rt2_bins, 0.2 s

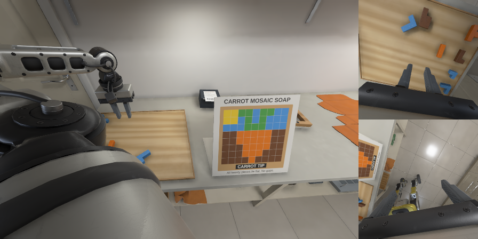R 366 -255 394, 0 0 -100, 0 -100 0, 110. L 190 505 168, 1 0 -100, -81 58 -1, 30. Base. Head 49 42. Camera 95 63 499, 49 56 -67, 75 -66 0

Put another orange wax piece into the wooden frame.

0 128 128 128 128 128 128 0 90 136 125 128 128 128 186 128 128 128 128 128
